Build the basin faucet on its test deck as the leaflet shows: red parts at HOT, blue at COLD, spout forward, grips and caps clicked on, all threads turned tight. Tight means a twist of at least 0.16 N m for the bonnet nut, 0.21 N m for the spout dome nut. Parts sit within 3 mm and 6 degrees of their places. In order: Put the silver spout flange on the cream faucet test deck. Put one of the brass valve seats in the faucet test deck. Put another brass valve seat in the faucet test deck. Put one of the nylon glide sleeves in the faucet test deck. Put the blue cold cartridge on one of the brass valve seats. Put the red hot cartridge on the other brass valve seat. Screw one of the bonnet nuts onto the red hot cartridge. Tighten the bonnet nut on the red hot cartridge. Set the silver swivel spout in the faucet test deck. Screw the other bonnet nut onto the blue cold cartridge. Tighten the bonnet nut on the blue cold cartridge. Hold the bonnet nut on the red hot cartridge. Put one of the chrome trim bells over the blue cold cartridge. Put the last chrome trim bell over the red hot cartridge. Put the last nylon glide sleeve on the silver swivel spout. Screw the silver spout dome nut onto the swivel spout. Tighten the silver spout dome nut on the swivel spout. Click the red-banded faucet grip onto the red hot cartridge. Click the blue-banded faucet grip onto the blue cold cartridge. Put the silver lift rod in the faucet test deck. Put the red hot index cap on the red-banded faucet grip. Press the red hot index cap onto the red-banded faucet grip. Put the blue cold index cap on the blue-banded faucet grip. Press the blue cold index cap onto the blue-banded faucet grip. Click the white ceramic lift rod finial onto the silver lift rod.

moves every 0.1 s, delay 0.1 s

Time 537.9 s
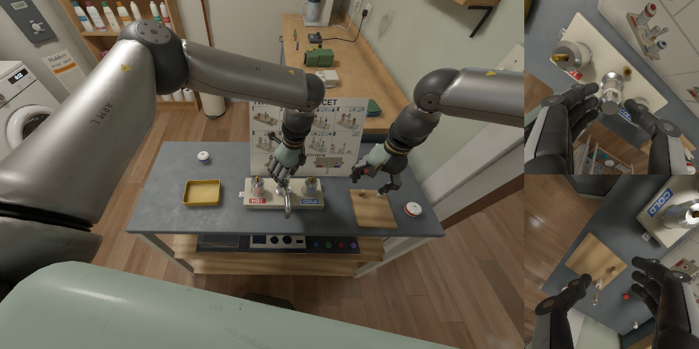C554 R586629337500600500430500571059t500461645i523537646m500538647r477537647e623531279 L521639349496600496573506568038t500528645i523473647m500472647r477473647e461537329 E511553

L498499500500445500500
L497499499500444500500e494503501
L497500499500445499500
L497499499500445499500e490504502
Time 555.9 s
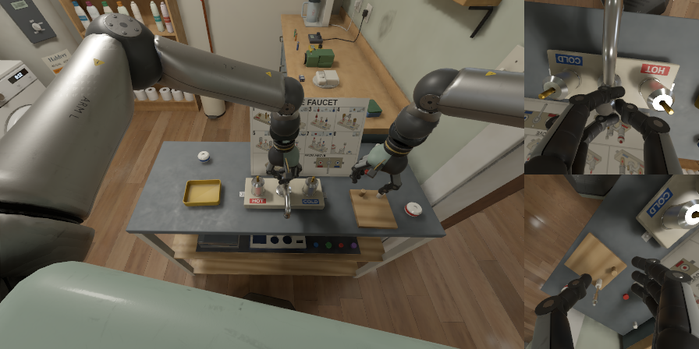C554 R586629337500600500430500571059t500461645i523537646m500538647r477537647e623531279 L519640349506600499400506508023t500512643i523508640m500471647r477506640e452534329 E511553

L504498501500545500500
L504498500500545500500
L504498499501546500500t500476486m500526492e520486494
L504498498501545501500e520488494
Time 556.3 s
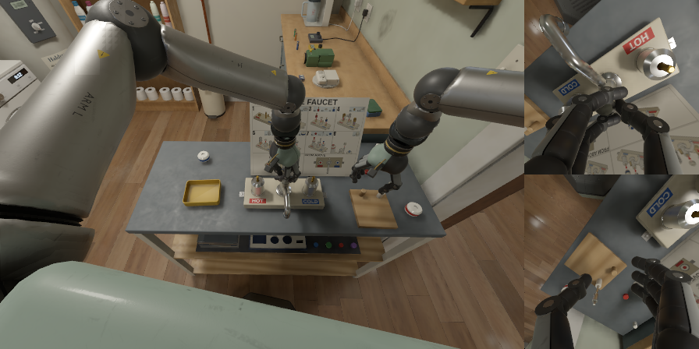C554 R586629337500600500430500571059t500461645i523537646m500538647r477537647e623531279 L519640350505600495427506568023t500512643i523512639m500471647r477508640e455530328 E511553

L504498497500545501500e517496496
L504498497500546501500e514502498
L504498496500546500500e513502498
L503498495501546500500e513499497
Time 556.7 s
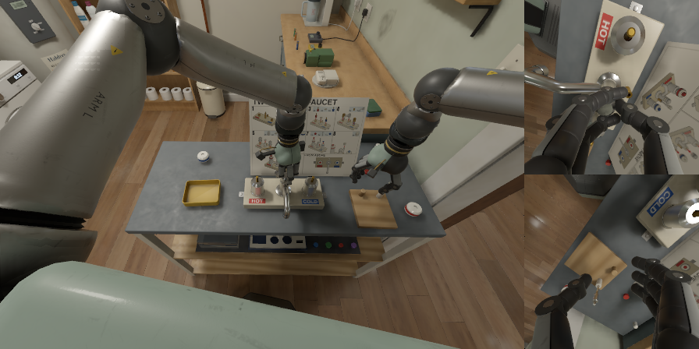C554 R586629337500600500430500571059t500461645i523537646m500538647r477537647e623531278 L520640351500600494485506599023t500512643i523512639m500471647r477508640e461527326 E511553

L502498494501545501500e513500497
L502499494500545501500e511503498
L501499494500546501500e510502498
L500498494500540500500e506502499
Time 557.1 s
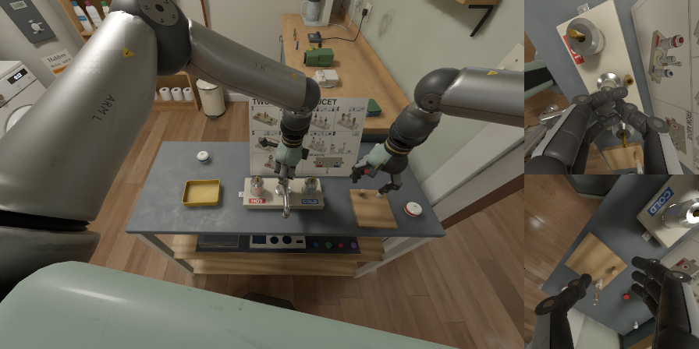C554 R586629337500600500430500571059t500461645i523537646m500538647r477537647e623531278 L522640351497600495550506586023t500512643i523512639m500471647r477508640e465527325 E511553

L498498494500531500500e504501499
L497499495500520500500
hold
Lt500476487i500501500r500501500
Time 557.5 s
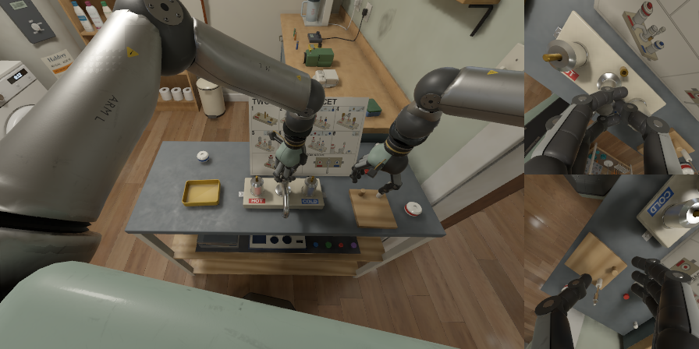C554 R586629337500600500430500571059t500461645i523537646m500538647r477537647e622531278 L522640350495600496580506560023t500512643i523512639m500471647r477508640e467526324 E511553

Lm500526492
hold
L496498496501502500500
L496499496501506500500
L496499495500509500500
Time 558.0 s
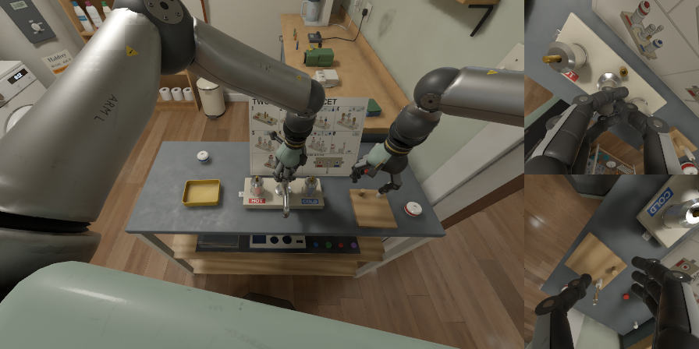C554 R585629337500600500430500571059t500461645i523537646m500538647r477537647e622531279 L522639350495600497582506557023t500512644i523513639m500471647r477509640e467526324 E511553

L496499495500511500500e499505502
L495499495500513500500e498506503
L495499495500513500500
L495499495500513501500
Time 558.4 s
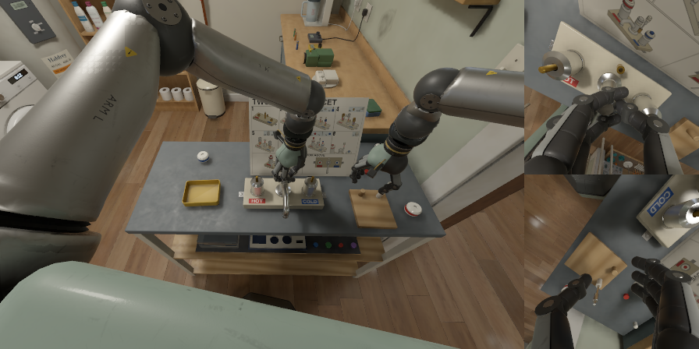C554 R585629337500600500430500571059t500461645i523537646m500538647r477537647e622531279 L522640350495600498591505542023t500513644i523513639m500472647r477509640e466527324 E511553

L495499495500513501500
L494499495500512500500
L494498495500513500500
L494499495500513501500e498505502
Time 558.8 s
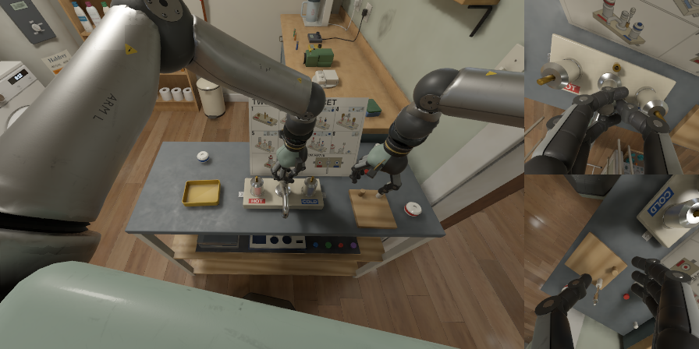C554 R585630337500600500430500571059t500461645i523537646m500538647r477537647e622531279 L522640349495600499597505524023t500513644i523513639m500472647r477509640e467525324 E511553

L494499495500513501500e497508503
L494499495500512500500e499502501
L494499495500512500500
L494499496500513501500
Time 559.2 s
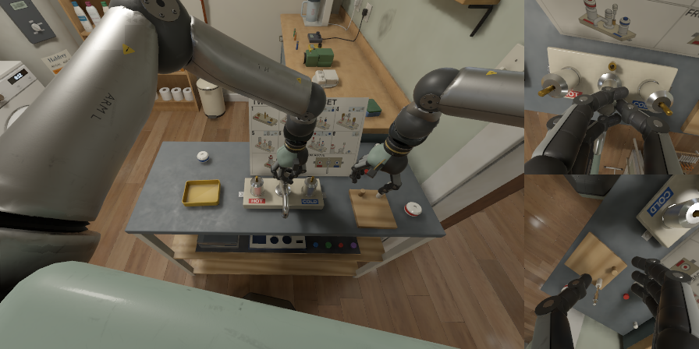C554 R585629337500600500429500571059t500461645i523537646m500538647r477537647e622531279 L522640349495600501600505504023t500513644i523513639m500472647r477509640e466526324 E511553

L494499496500513501500
L494499496499513501500e498505502
L494499496499513501500e496507503
L494499496500512501500
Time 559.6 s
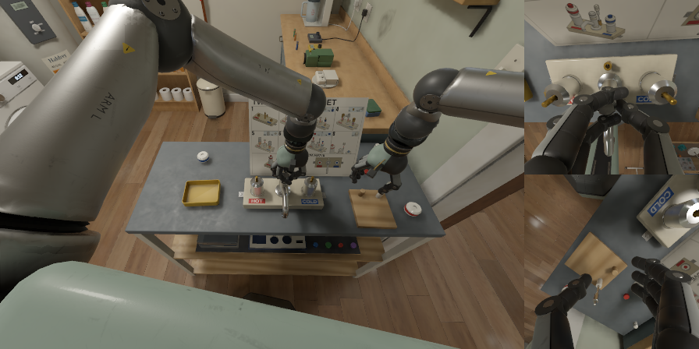C554 R585630337500600500430500571059t500461645i523537646m500538647r477537647e622531279 L522640348495600501599505484023t500513644i523513639m500472647r477509640e466525324 E511553

L494499496500512500500
L494499497500513500500
L494499497500513501500
L494499497500513501500
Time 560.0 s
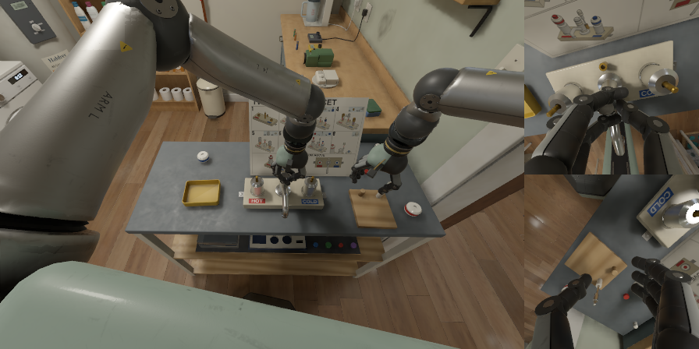C554 R585629337500600500430500571059t500461645i523537646m500538647r477537647e622531279 L522640348496600502594505465023t500513644i523513639m500472647r477509640e466525324 E511553

L494499497500513501500e497504502
L494498497500513500500e495506503
L494498498500512500500
L494499498500512501500t500475486i500501500m500527491
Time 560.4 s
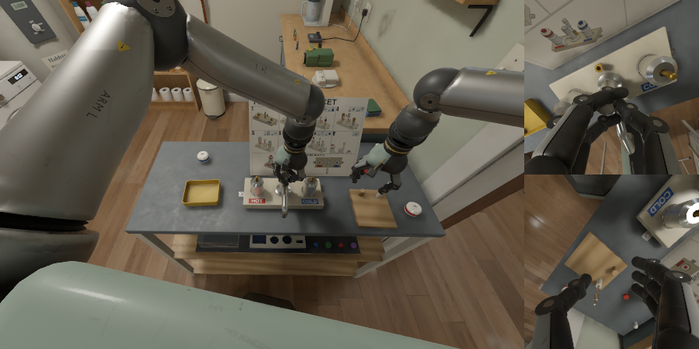C554 R585629337500600500430500571059t500461645i523537646m500538647r477537647e622531279 L522639347496600503585505447023t500512644i523513639m500472647r477509640e465525324 E511553

L494499498500513501500
L494499498500513501500
L494499499500513500500
L494499499500513500500e496505503
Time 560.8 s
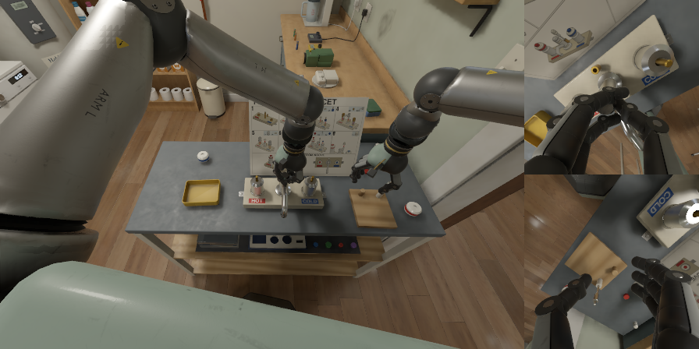C554 R585629337500600500430500571059t500461645i523537646m500538647r477537647e622531279 L522640347496600504573505432023t500512644i523514639m500471647r477509640e465523324 E511553

L494499499501513501500e495505503
L495499499501513501500e498502501
L495499500500513500500
L495499500500511500500
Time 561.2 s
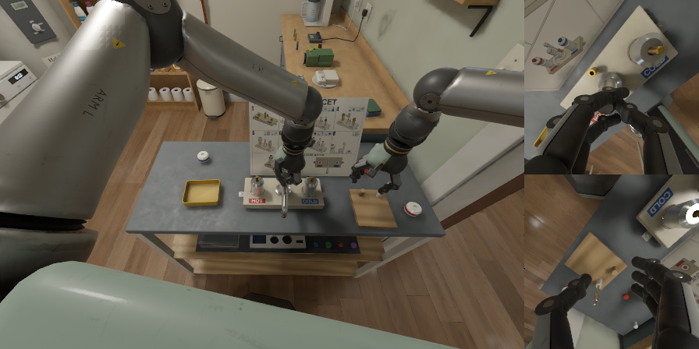C554 R586629337500600500430500571059t500461645i523537646m500538647r477537647e622531279 L522640347497600505558505419023t500512644i523514639m500471647r477509640e464524325 E511553

L495499500500507501500
L496499500500505501500
L496499501500505500500
L496499501501505500500
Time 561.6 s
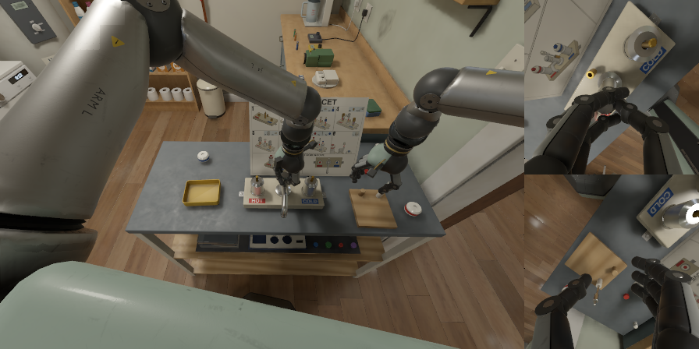C554 R586629338500600500430500571059t500461645i523537646m500538647r477537647e622531279 L521640347498600504549505413023t500512644i523514639m500471647r477509640e464523324 E511553

L496499501501504500500
L499499499500500500500
Lt500476488m500528490
hold
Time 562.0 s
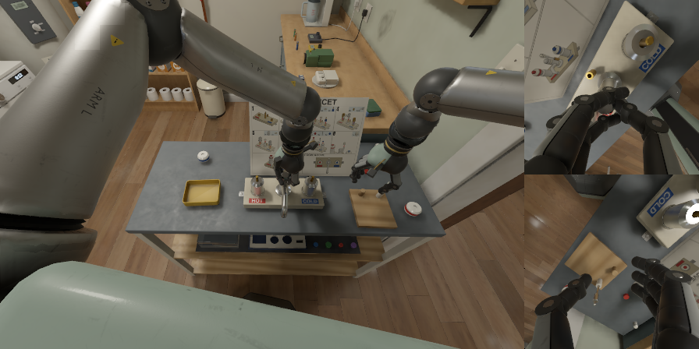C554 R586629338500600500430500571059t500461645i523537646m500538647r477537647e623531279 L522640347498600505547505412023t500511644i523514639m500470647r477509640e464523324 E511553

L498499500
hold
Lt500480489m500523493
Lt500491496m500513497
Lt500501500m500501500
Li500499500m500500501r500499500
Lt500501500m500499500
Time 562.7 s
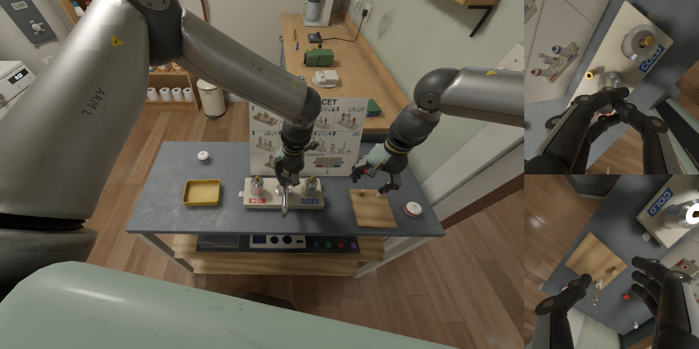C554 R586629338500600500430500571059t500461645i523537646m500538647r477537647e623531279 L522640347498600505547505412025t500512644i523514639m500469647r477509640e465523324 E511553

Li500498500r500498500
Lt500501499i500497500m500498499r500497500
Lt500505499i500491502m500495499r500491502
Lt500510500i500479506m500492500r500481505
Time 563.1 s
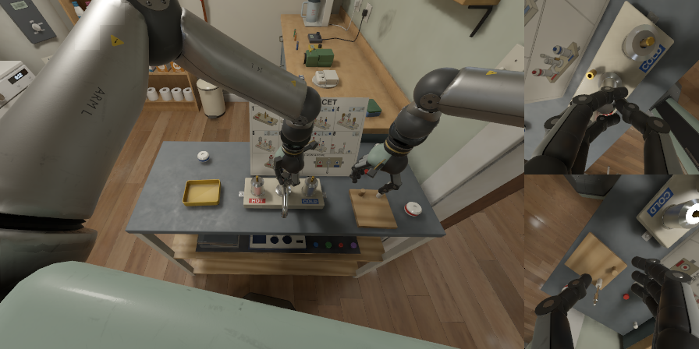C554 R586629338500600500430500571059t500461645i523537646m500538647r477537647e623531279 L521640347498600505547505412029t500515644i523512639m500468647r477507640e465523324 E511553

Lt500515500i500473507m500490500r500474506
Lt500513501i500465507m500490500
Li500469504m500494500r500480503
Li500471501m500498500
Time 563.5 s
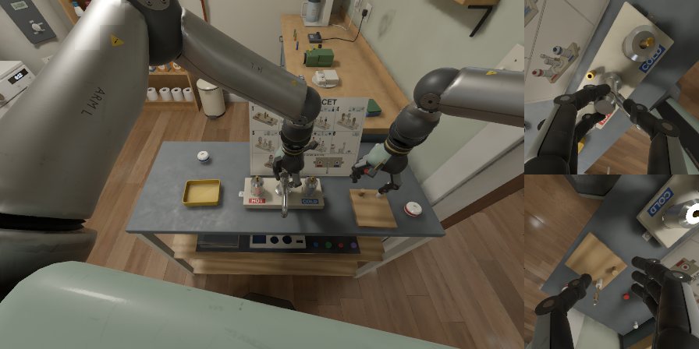C554 R586629337500600500430500571059t500461645i523537646m500538647r477537647e623531279 L521640347498600505547505412052t500527645i523484646m500457647r477483646e464523324 E511553

Lt500501500i500488500m500501500
Li500499500m500502499r500496500
Li500506500m500503499
Lm500503500
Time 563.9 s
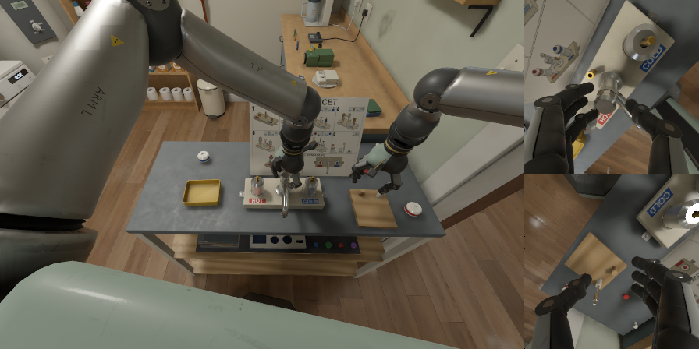C554 R586629337500600500430500571059t500461645i523537646m500538647r477537647e623531279 L521640347498600505547505412054t500530645i523467646m500457647r477473647e465523324 E511553

Lm500503500
Lm500503500
Lm500503500
Lm500503500
Lm500503500
Lm500503500
Lm500503500
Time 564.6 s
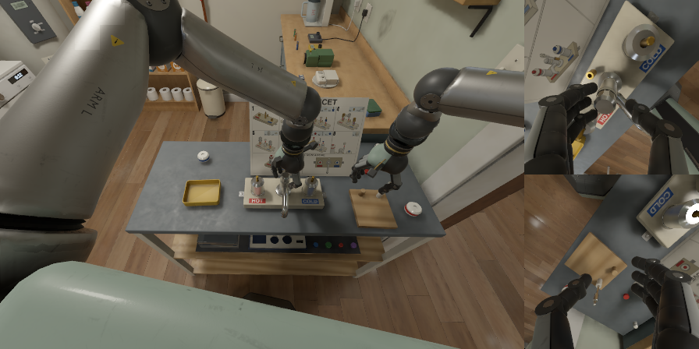C554 R586629337500600500430500571059t500461645i523537646m500538647r477537647e623531279 L522640347498600505547505412048t500529645i523471646m500464646r477472646e465523324 E511553

Lm500504500
hold
Lm500504500
hold
R504499498 L499494499m500503500
R512499497 L498486499500499500500m500503500
R523499496 L491482504500496500500m500503500
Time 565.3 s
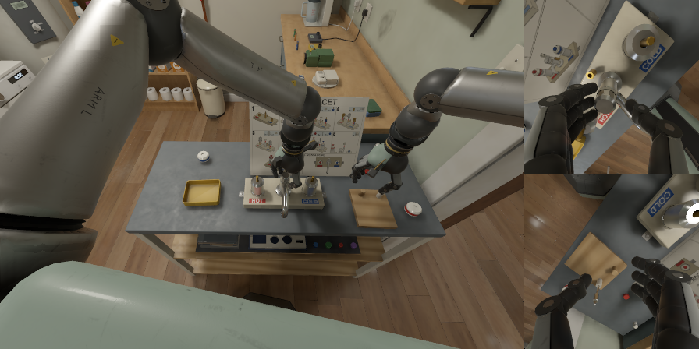C554 R587629337500600500429500571059t500461645i523537646m500538647r477537647e623531279 L522639347498600505547505412043t500529645i523471646m500468647r477472646e465522324 E511553

R532499494501500500500 L481482512500493499500t500502500i500499500r500498500
R540502493 L470486520499491499500t500505500i500496500m500497500r500495500
R546506492e515504481 L462490525499489500500t500509500i500492500m500493500r500492500
R548510492500500500500e513506483 L459494527499488500500i500492500m500492500r500492500
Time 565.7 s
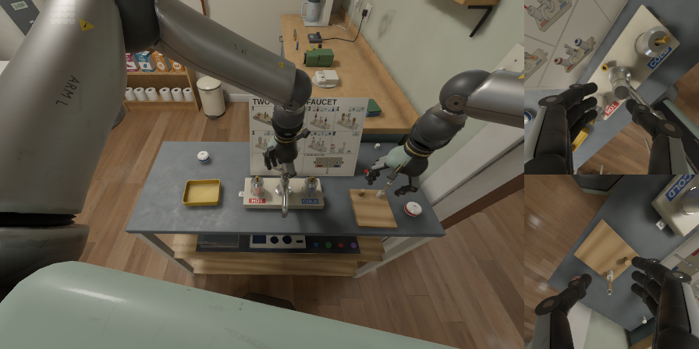C554 R600630336499600501429499571059t500461645i523537646m500538647r477537647e629532272 L514632352498600504555504417042t500531645i523470646m500470647r477470646e457518324 E511553

R548514493e512509485 L458495528500487499500t500506500e468510506
R546519493501500500500e510512489 L458494527500487499500e468511505
R543523493501500500500e509519491 L458495527499486499500
R537526493e507522494 L459495527499486500500
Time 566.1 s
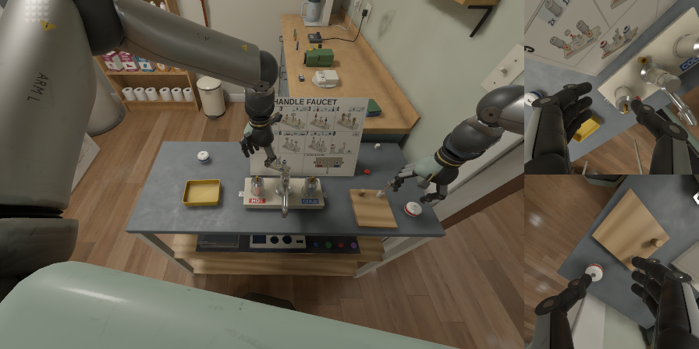C554 R621636333499600501429498571059t500461645i523537646m500538647r477537647e635536264 L497630364498600503570503428057t500538645i523463646m500463647r477463646e443520326 E511553

R529528494e503518499 L459495527500486500500e478512502
R519527496 L459494527500487499500e479513502
R510524497 L457495527499487499500
R504518498501500500500 L459495526500487499500
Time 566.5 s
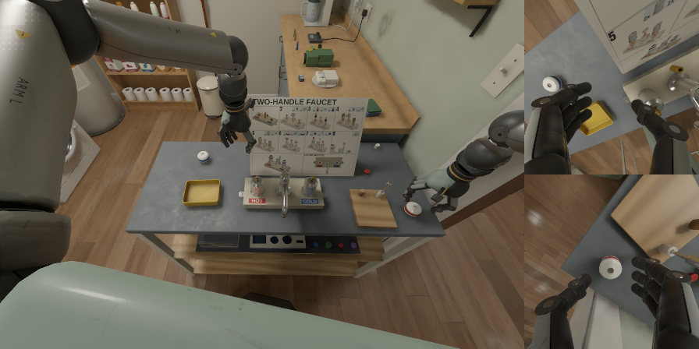C554 R635648331498600501429498571059t500461645i523537646m500538647r477537647e637543263 L479628376499600501583502444058t500539645i523463646m500463647r477463646e432524326 E511553

R501513498 L463496524500487500500
R500506499 L468498520500488500500
L473501516500489500500e498515504
L479504512500491499500e497517504
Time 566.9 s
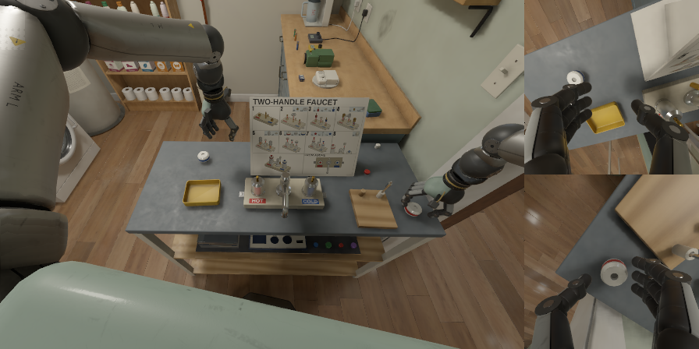C554 R636655330498600502429497571059t500461645i523537646m500538647r477537647e637547263 L464627387500600500592501461058t500539645i523463646m500463647r477463646e428526326 E511553

R499499499 L486507508500493499500
R499499499 L493505503
hold
hold
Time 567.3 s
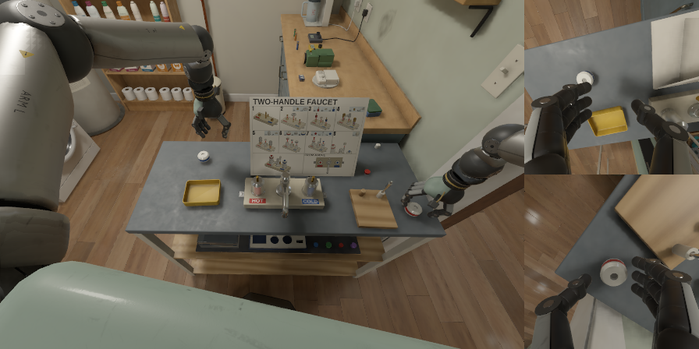C554 R636655330498600502429497571059t500461645i523537646m500538647r477537647e637547263 L458629391500600500596499471058t500539645i523463646m500463647r477463646e426530326 E511553

hold
L499500499
hold
hold
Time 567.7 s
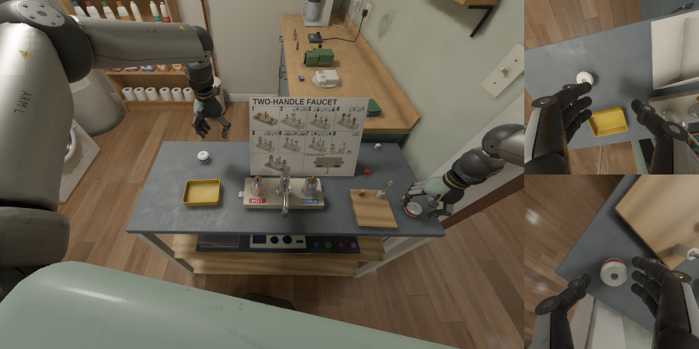C554 R636655330498600502429497571059t500461645i523537646m500538647r477537647e637547263 L458629391500600500596500471058t500539645i523463646m500463647r477463646e426530327 E511553

R498498499 L500500499
hold
hold
R502504502
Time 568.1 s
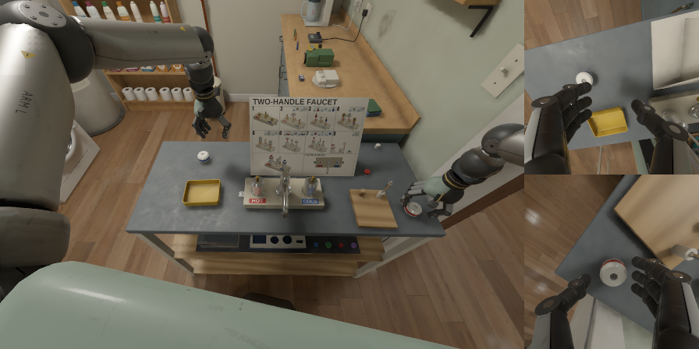C554 R636655330498600502429497571059t500461645i523537646m500538647r477537647e637547263 L458629391500600500596500470058t500539645i523463646m500463647r477463646e426531327 E511553

R503509504
R502512503e496512509
R501512501e497514506
R500510499
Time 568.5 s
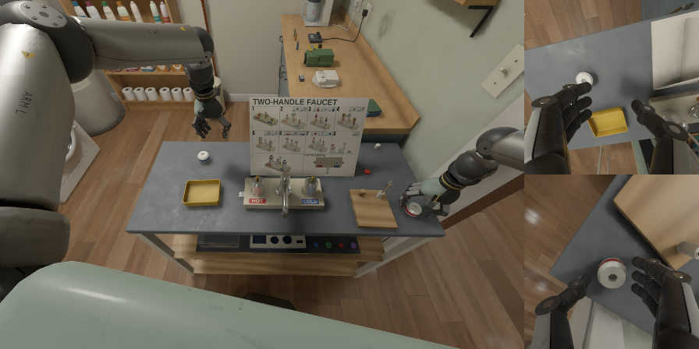C554 R637659332498600502429497571059t500461645i523537646m500538647r477537647e636549265 L458630391500600500596500470058t500539645i523463646m500463647r477463646e426531327 E511553

R499507499
hold
R499500499
Rt500502500i500498500m500498500r500498500
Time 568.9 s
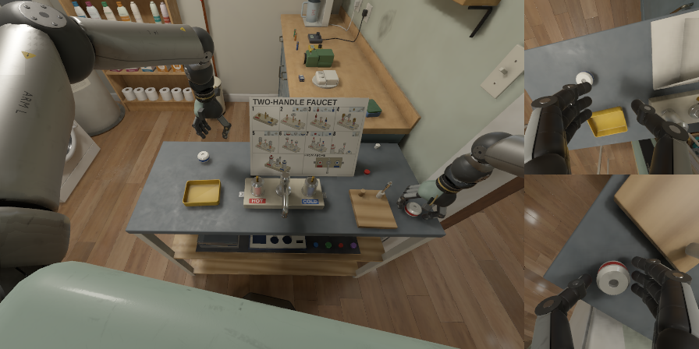C554 R637662332498600502429497571059t500461645i523537646m500538647r477537647e636552266 L458630391500600500596500470058t500539645i523463646m500463647r477463646e426531327 E511553

Rt500505500i500495500m500495500r500495500
Rt500509500i500491500m500491500r500491500
Rt500511500i500489500m500489500r500489500
Ri500493500m500492500r500493500
Rt500506498i500499499m500498499r500499499
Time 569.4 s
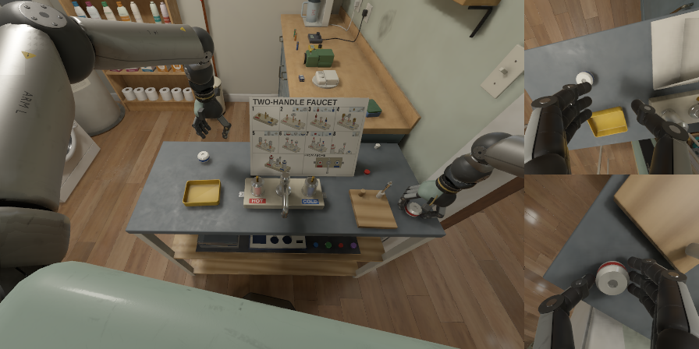C554 R637662332498600502429497571046t500467645i523530647m500531647r477530647e636552265 L458630391500600500596500471058t500539645i523463646m500463647r477463646e426531327 E511553

Rt500516494i500496498m500492497r500495498
Rt500527489i500490497m500485495r500490496
Rt500526490i500489497m500482495r500489497
Rt500526490i500487497m500473493r500486496
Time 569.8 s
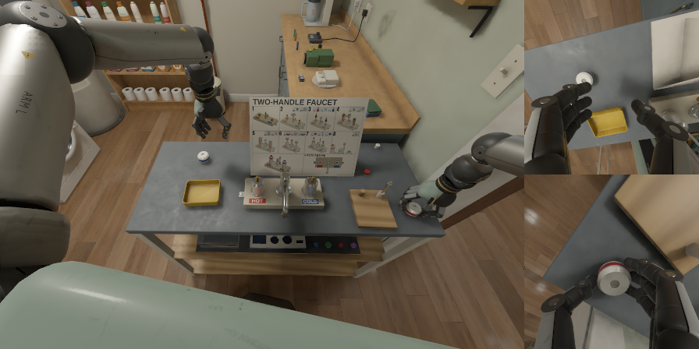C554 R637662332498600502429497571042t500474643i523524645m500533647r477524645e636552265 L458630391500600500596500470058t500539645i523463646m500463647r477463646e426531327 E511553

Rm500472492r500485496
Rt500526490
Ri500491498m500473493
R499497499
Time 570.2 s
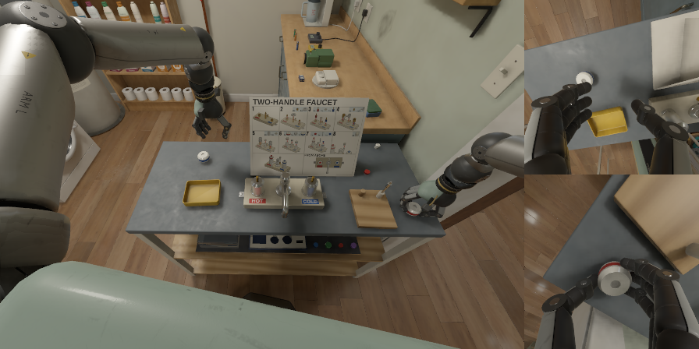C554 R637662332498600502429497571041t500474643i523521645m500533647r477523645e636552265 L458630391500600500596500470058t500539645i523463646m500463647r477463646e426531327 E511553

R499490499
R498482499
R496472499t500526490m500474493r500488497
R492464498
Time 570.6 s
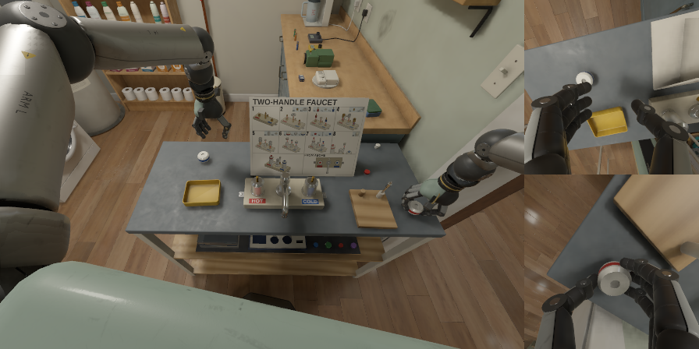C554 R637659332498600502429497571041t500474644i523521645m500532647r477522645e636551264 L458630391500600500596500470058t500539645i523463646m500463647r477463646e426531327 E511553

R482458497
R471458495e500481497
R460466494e497483502
R453475494499500500500
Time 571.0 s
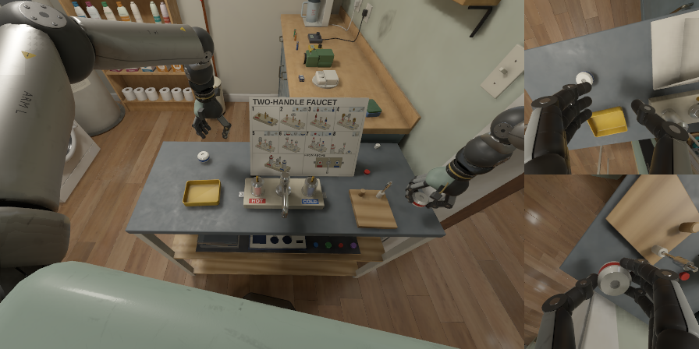C554 R630642331498600503429497571041t500474644i523521645m500532647r477523645e638543260 L458629391500600500596500471058t500539645i523463646m500463647r477463646e426531327 E511553

R450481496t500525490i500492497m500475493
R448484498
R446486500e486488521
R446488502e481483526
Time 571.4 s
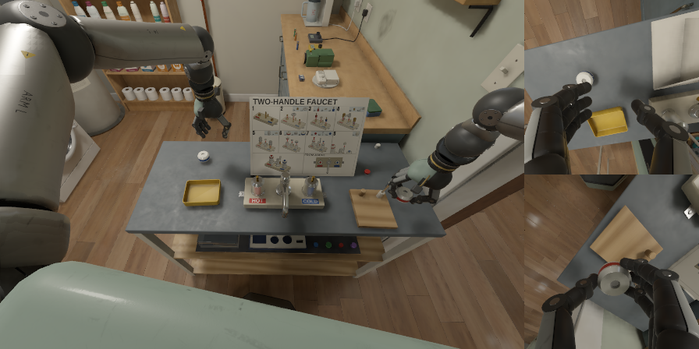C554 R609633329499600502429498571041t500474644i523521645m500532647r477523645e636539263 L458629391500600500596500471058t500539645i523463646m500463647r477463646e426531327 E511553

R447490504e479487528
R447491506e476492530
R447493508
R447494510e469492532
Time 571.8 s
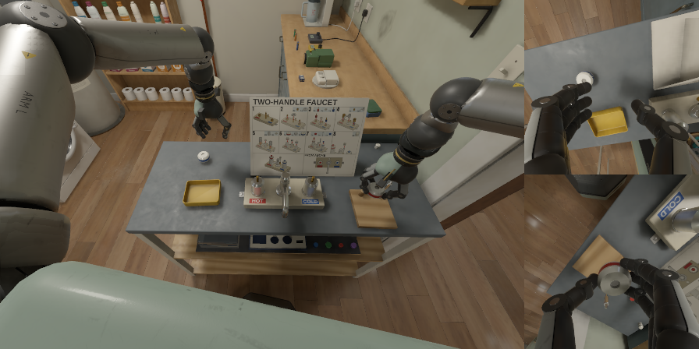C554 R586630331499600502429498571041t500474644i523521645m500532647r477523646e628533274 L458629391500600500596500470058t500539645i523463646m500463647r477463646e427531327 E511553

R448496511e464488532
R449496513e462492531
R449498513t500524491e461498530 L499499498
R449498514
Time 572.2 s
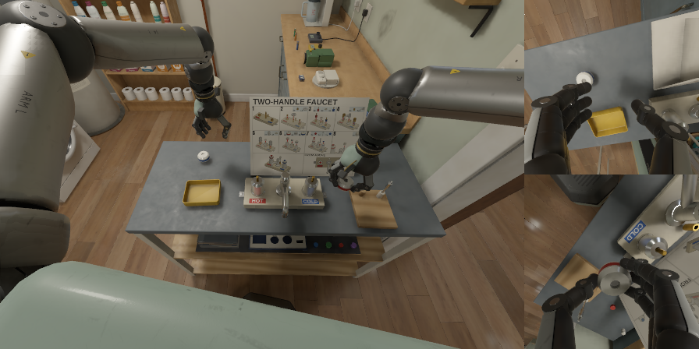C554 R564628337499600501429498571041t500474644i523521645m500532647r477523646e614529287 L458629391500600500596500470058t500539645i523463646m500463647r477463646e427531327 E511553

R449498514
R449498515
R449499514
R450498514e452502518
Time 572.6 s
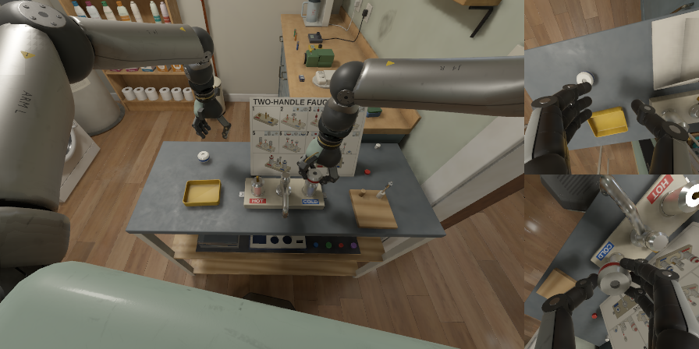C554 R541628343498600501429498571041t500474644i523521645m500532647r477522646e596531298 L458630391500600500596500470058t500539645i523463646m500463647r477463646e427531326 E511553

R450498514e450502515
R452498514e450504512
R456500512
R463501510
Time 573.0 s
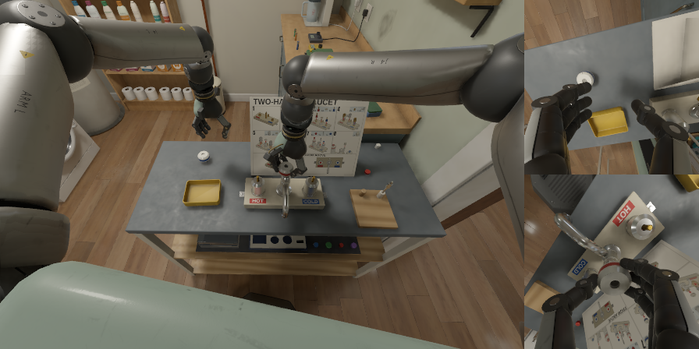C554 R520627350499600501429498571041t500474644i523521645m500532647r477522645e576531305 L458629390500600500596500471058t500539645i523463646m500463647r477463646e427531326 E511553

R471503508
R479504506
R487506503
R494506500
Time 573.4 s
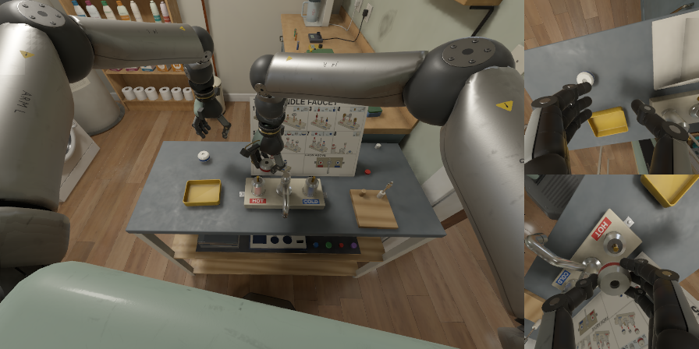C554 R506629354499600501429498571041t500474644i523521645m500532647r477522645e561534307 L458629390500600500596500470058t500539645i523463646m500463647r477463646e427531326 E511553

R498503499
hold
hold
hold
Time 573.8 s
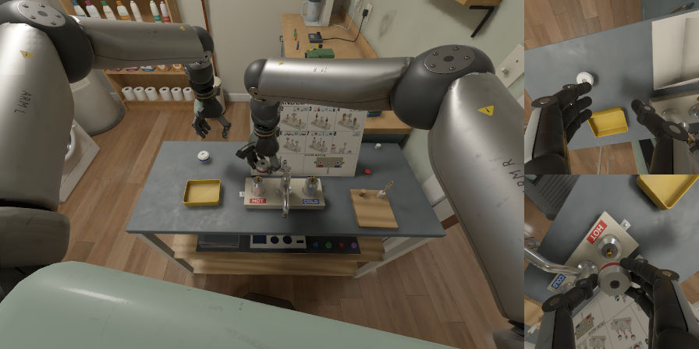C554 R504631355498600501429498571041t500474644i523521645m500532647r477522645e559536307 L458629390500600500596500470058t500539645i523463646m500463647r477463646e427531326 E511553

hold
hold
R503499498
hold
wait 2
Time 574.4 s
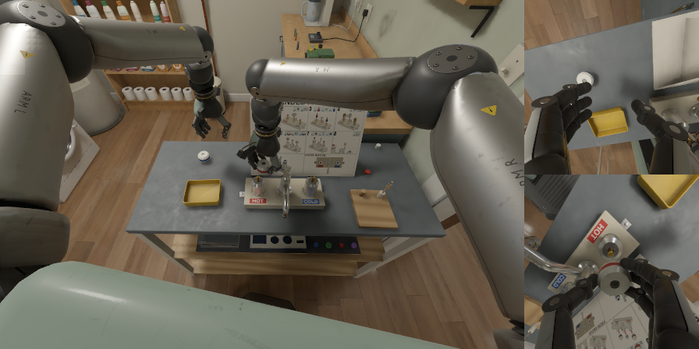C554 R504631355498600501429498571041t500474644i523521645m500532647r477522645e559536307 L458629390500600500596500470058t500539645i523463646m500463647r477463646e427531326 E511553

Rt500524492r500488496
hold
hold
hold
Rt500524492i500493498
